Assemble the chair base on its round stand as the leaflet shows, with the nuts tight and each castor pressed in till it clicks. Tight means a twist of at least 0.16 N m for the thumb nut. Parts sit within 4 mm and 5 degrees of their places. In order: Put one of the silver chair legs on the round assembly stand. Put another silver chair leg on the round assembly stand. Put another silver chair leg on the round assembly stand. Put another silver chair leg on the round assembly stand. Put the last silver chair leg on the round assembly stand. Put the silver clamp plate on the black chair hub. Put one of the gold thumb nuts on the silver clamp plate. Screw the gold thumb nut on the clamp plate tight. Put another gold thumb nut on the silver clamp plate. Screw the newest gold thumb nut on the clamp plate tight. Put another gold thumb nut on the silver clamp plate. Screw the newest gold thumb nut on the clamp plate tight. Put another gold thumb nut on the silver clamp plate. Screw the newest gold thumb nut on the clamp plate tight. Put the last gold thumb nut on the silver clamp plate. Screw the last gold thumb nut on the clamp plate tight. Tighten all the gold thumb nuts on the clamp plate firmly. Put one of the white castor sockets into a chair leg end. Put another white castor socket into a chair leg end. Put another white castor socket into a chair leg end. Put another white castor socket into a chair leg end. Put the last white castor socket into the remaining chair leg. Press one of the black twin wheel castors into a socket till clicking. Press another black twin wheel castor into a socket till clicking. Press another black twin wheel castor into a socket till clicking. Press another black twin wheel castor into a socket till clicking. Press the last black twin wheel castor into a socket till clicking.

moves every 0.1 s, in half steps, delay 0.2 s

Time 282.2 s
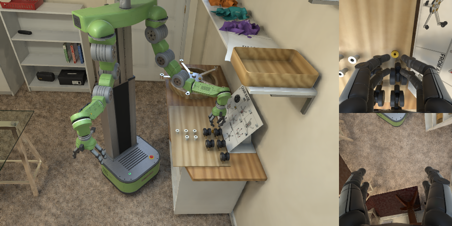C540 R413746447500600500598500479126t518426647i518574647m482574647r482426647e419701522 L598772547500600500600500498022t518519647i518481647m482481646r482519647e533712590

L499558501
L499550501
L499538501
L499522501
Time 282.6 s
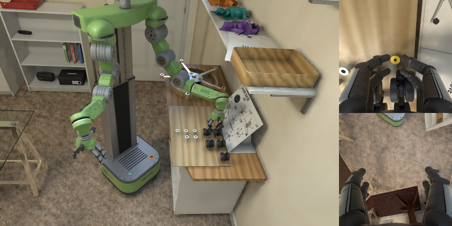C540 R413746447500600500598500479126t518426647i518574647m482574647r482426647e419701522 L598785547500600500600500495022t518519647i518481647m482481646r482519647e534712589

hold
hold
L499500501
Lr500499500
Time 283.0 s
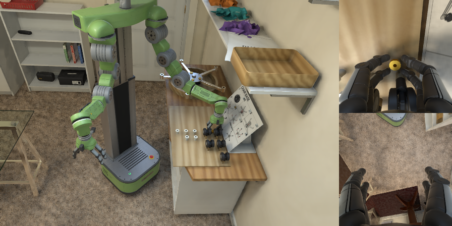C540 R413746447500600500598500479126t518426647i518574647m482574647r482426647e419701522 L598789547500600500600500495022t518519647i518481647m482481646r482519647e534712589

hold
Lt500494500i500505500m500505500r500495500
hold
Lt500494500i500505500r500495500
Lt500494500i500505500m500505500r500494500
Lt500494499i500505500m500505500r500494499
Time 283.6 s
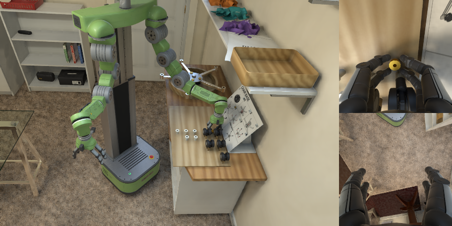C540 R413746447500600500598500479126t518426647i518574647m482574647r482426647e419701522 L598789547501600500600499495013t518514647i518484647m482485646r482518647e534712589

Lt500494500i500505500m500505500r500493499
Lt500495500i500505500m500505500r500492499
Lt501500500i500505500m500505500
Li500500499m500506500r500493499
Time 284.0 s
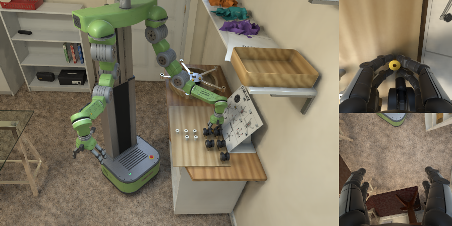C540 R413746447500600500598500479126t518426647i518574647m482574647r482426647e419701522 L598789548501600500600499495002t518508647i518489647m482489647r482515647e534712589

Li500499500r500492499
Lt499500500r500492499
Lr500491498
Lt499497499i500504499m500505498r500493497
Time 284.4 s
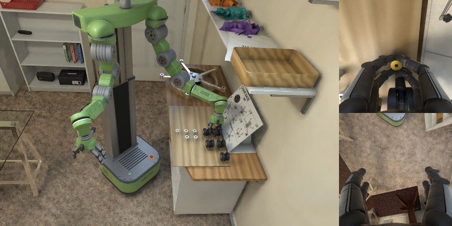C540 R413746447500600500598500479126t518426647i518574647m482574647r482426647e419701522 L599789548501600499600499495002t519509647i518491646m482494647r482513648e534712589

Lt500494497i500508497m500509496r500489495
hold
Lt500495498
L497486500
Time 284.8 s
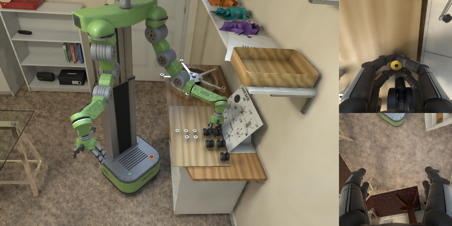C540 R413746447500600500598500479126t518426647i518574647m482574647r482426647e419701522 L598789548501600500600499496000t519507646i518493646m482496646r482509647e534713589

L497462503
L505448530500480500500
L511456578500448500500
L513468613500426500500
